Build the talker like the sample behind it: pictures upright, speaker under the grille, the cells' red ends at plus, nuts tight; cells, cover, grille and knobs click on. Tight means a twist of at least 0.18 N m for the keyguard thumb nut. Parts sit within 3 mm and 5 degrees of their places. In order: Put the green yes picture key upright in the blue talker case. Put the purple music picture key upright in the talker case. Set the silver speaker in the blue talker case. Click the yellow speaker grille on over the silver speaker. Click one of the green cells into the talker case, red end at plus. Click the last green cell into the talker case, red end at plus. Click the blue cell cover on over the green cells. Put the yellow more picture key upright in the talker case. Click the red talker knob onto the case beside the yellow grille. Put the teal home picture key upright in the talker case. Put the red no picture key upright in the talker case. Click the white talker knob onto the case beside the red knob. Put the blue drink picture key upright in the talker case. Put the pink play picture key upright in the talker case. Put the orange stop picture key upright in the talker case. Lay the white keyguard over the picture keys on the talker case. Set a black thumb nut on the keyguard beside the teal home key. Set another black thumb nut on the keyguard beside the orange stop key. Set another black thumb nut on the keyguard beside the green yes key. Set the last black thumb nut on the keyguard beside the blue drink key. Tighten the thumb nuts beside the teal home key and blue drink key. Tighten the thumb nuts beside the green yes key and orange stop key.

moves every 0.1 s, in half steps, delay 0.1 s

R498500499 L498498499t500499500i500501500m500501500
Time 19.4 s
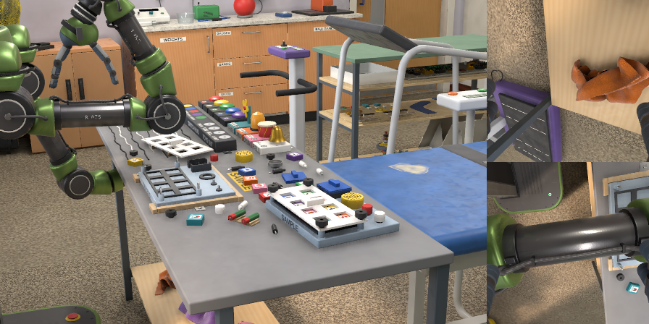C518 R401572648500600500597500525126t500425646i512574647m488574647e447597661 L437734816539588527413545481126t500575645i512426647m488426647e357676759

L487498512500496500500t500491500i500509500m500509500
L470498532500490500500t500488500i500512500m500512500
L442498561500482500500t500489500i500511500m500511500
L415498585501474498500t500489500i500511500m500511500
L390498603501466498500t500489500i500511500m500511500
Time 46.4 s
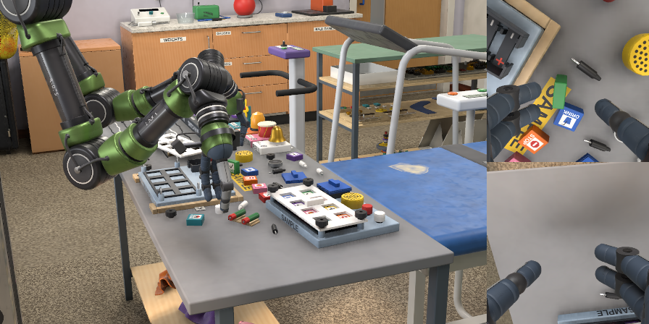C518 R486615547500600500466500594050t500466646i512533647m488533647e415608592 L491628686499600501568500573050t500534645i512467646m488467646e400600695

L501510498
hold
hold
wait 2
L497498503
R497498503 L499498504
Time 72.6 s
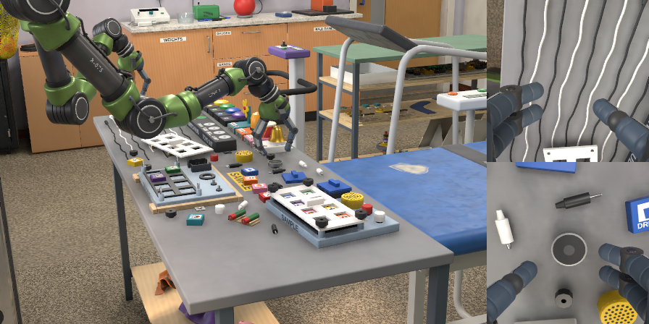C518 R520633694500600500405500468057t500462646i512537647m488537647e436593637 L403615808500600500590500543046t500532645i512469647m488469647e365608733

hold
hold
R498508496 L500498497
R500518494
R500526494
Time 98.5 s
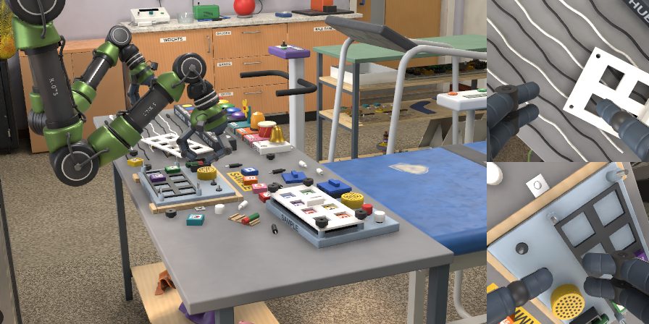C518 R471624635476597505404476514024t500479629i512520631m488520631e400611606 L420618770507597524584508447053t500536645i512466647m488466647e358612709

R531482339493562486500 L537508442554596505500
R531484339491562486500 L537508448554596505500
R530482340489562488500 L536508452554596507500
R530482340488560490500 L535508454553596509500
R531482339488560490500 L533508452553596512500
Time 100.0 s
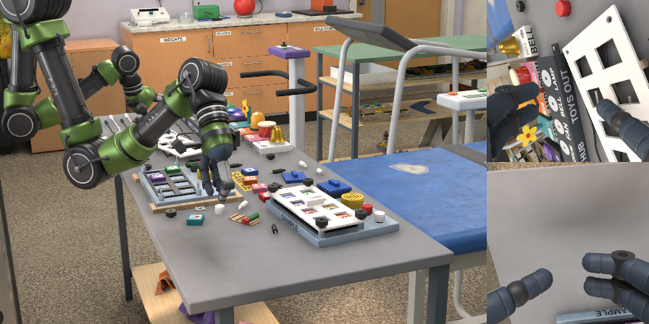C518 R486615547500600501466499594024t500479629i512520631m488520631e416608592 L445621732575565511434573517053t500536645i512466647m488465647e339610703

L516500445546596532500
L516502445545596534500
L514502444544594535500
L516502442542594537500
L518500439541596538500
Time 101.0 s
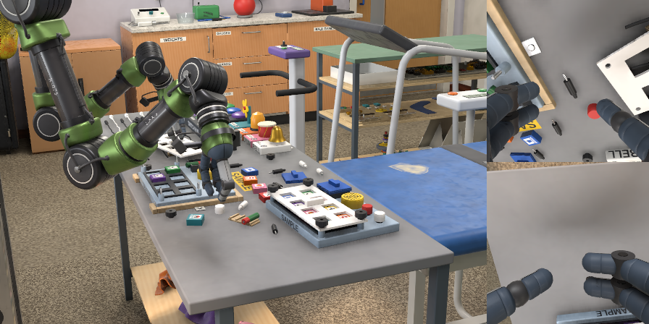C518 R486615547500600500466500594024t500479629i512520631m488520631e415608592 L452623706524596486514510598053t500536645i512466647m488465647e364612706

L559506392524604521500
L563506385518604513500
L560508385510596506500
L552510397503580503500
L535518429498554499500
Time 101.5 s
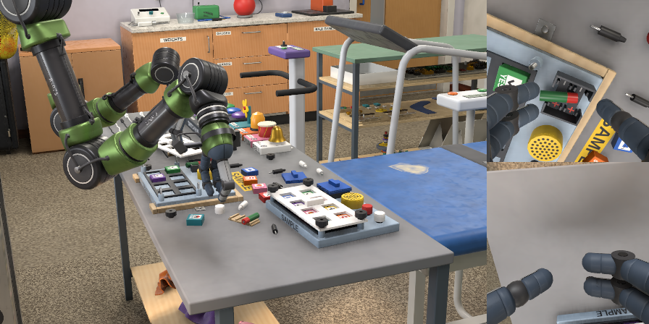C518 R486615547500600500466500594024t500479629i512520631m488520631e415608592 L463625683500600500580500560053t500536645i512466647m488465647e379609699

L518522460497528497500
L505518485497510497500
hold
hold
hold
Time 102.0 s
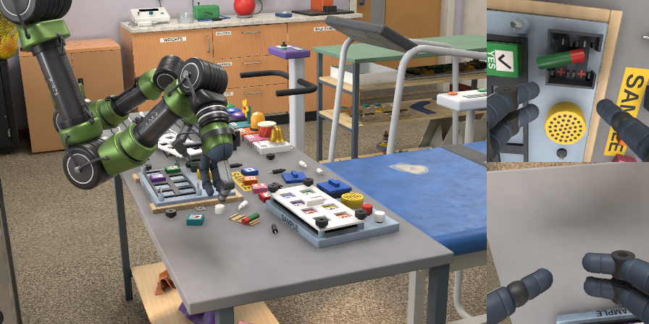C518 R486615547500600500466500594024t500479629i512520631m488520631e415608592 L469629670500600501595500532053t500536645i512466647m488465647e381608697

hold
hold
L497500503
R497498503 L496500505
R496498505
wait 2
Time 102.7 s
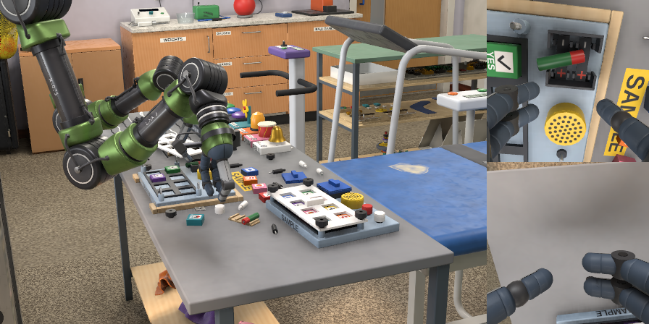C518 R486615548500600500466500594024t500479629i512520631m488520631e415608592 L469629670500600501595500533053t500536645i512466647m488465647e380608697

hold
L500504503500502500500t500504500i500495500m500496500
L503510503
L504520501m500496500
L503526500
L501528498t500501500
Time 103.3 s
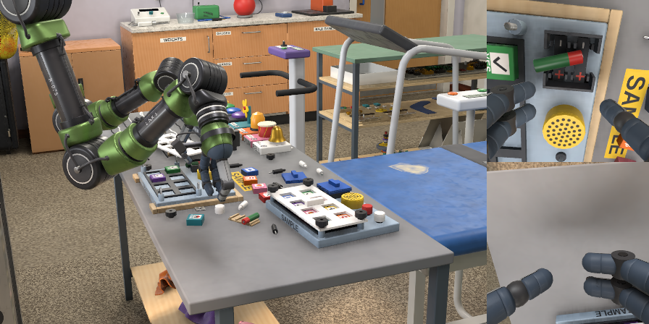C518 R486615548500600500466500594024t500479629i512520631m488520631e415608592 L470631670500600501595500532060t500539645i512461647m488462647e380608697

L499526502
L497518503498500499500
L496512505
L495504509
L495500512
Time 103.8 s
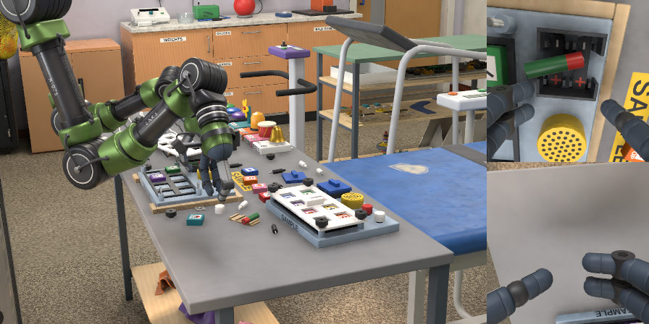C518 R486615548500600500466500594024t500479629i512520631m488520631e415608592 L470636670500600500595500532062t500540645i512461647m488461647e379609698

L494498513
L494498510
L496496507
L496490505
L496480505
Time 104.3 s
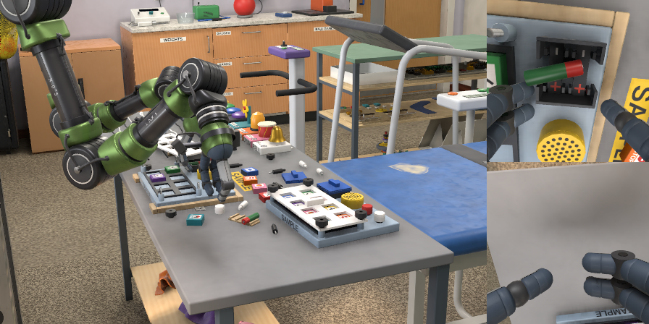C518 R486615547500600501466499594024t500479629i512520631m488520631e415608592 L470636672500600500595500532062t500540645i512461647m488461647e378609699

L493470508i500501500
L487468512
L480472520
L475482523
L473492525
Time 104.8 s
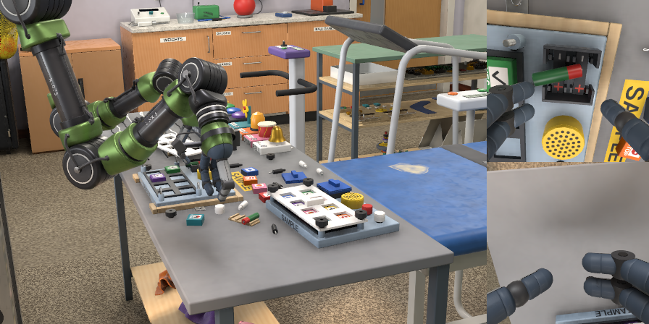C518 R486615548500600500466500594024t500479629i512520631m488520631e415608592 L468631674500600500595500532062t500540645i512461647m488461647e378609699

L479498519
L487500512
hold
hold
L497500503
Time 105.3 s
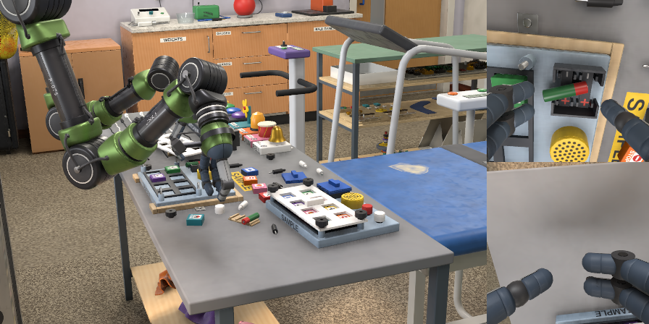C518 R486615548500600500466500594024t500479629i512520631m488520631e415608592 L464630678500600500595500532062t500540645i512461647m488461647e374610701

hold
hold
L497502500499498502500t500496500i500504500m500504500
L497506497499494504500t500495500i500505500m500505500
L498510496498492506500t500495500i500505500m500505500
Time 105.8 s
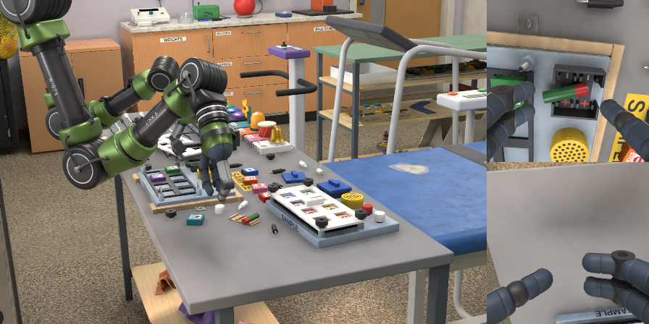C518 R486615548500600500466500594024t500479629i512520631m488520631e415608592 L464630678500600500595500532059t500538645i512463647m488463647e374610701

L500514494499492504500m500502500
L498518496t500494499i500505499m500505499
L500518497499498502500t500498500i500502500m500502500
L497518500t500501500m500501500
L499516502t500502500i500499500
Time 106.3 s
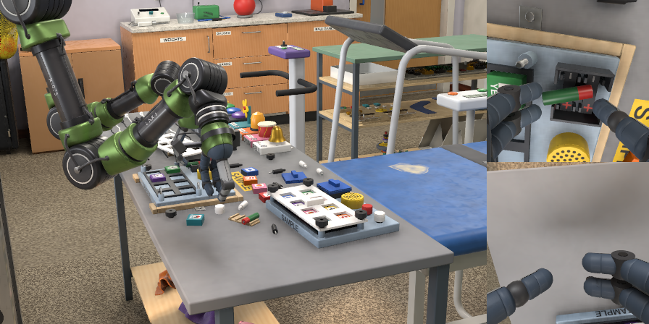C518 R486615548500600500466500594024t500479629i512520631m488520631e415608592 L464634677497600499593503536047t500532645i512468646m488468646e375610701

L499512502m500499500
L499508502
L497504503
L498502506500504500500
L496500507500506500500
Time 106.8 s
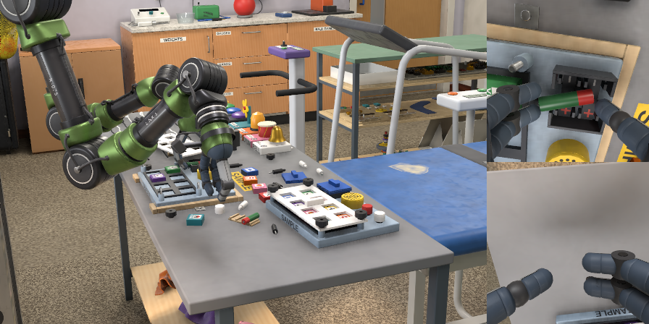C518 R486615548500600500466500594024t500479629i512520631m488520631e415608592 L465636677497600499593504536050t500534645i512467646m488467646e375610701

L496500507500506500500
L496498507500506500500
hold
L497498503
hold
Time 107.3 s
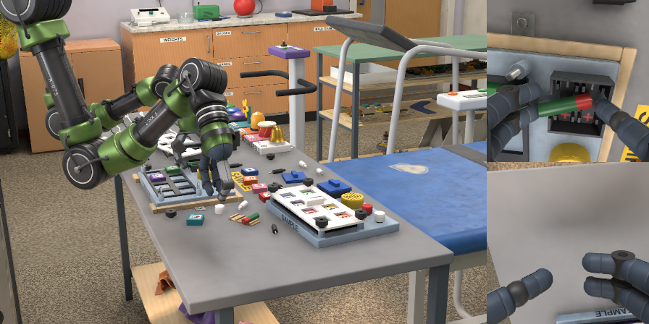C518 R486615548500600500466500594024t500479629i512520631m488520631e415608592 L464637678496600499595504532050t500534645i512467646m488467646e374610701

hold
L496500502501494498500
L496500502501490498500
L496500502500490500500
L496498502
hold
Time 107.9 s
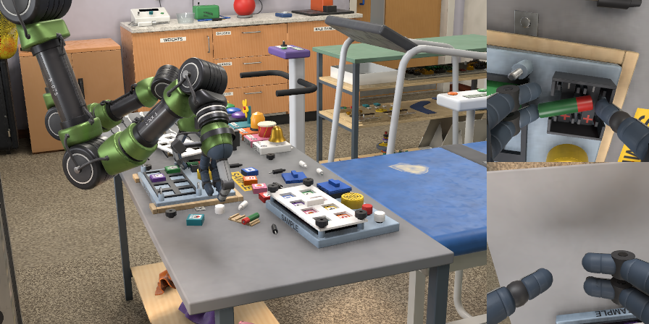C518 R486615548500600500466500594024t500479629i512520631m488520631e415608592 L464637678497600499593504537050t500534645i512467646m488467646e374610701

hold
Lt500500501
Lt500496500i500504500m500504500
Li500505500m500505500
Lt500495500i500505500
Lt500500501i500505500m500499500
Lt500501500i500505500m500499500
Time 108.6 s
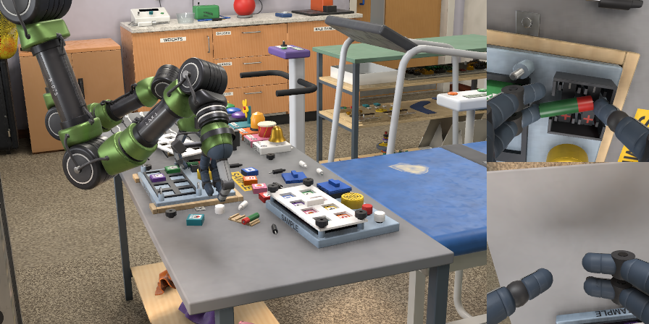C518 R486615548500600500466500594024t500479629i512520631m488520631e415608592 L464637678496600499593504537045t500532646i512472647m488469647e374610701

Li500505500
Li500505500
Li500505500
Li500505500
Lt500499500i500501500m500501500
Lt500493498i500504498m500506499
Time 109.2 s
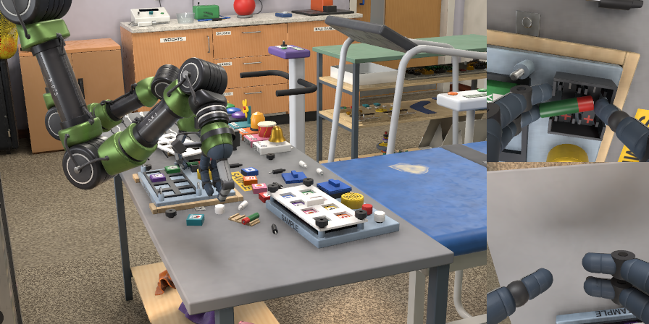C518 R486615548500600500466500594024t500479629i512520631m488520631e415608592 L464637678496600499593504537042t500533645i512479647m488469647e374610701

Lt500486497i500509497m500510498
Lt500483496i500512496m500513497
Li500512496
L497496500t500484496i500513496m500514497
L497494500
L497492500
L499490502m500513497
L499488502
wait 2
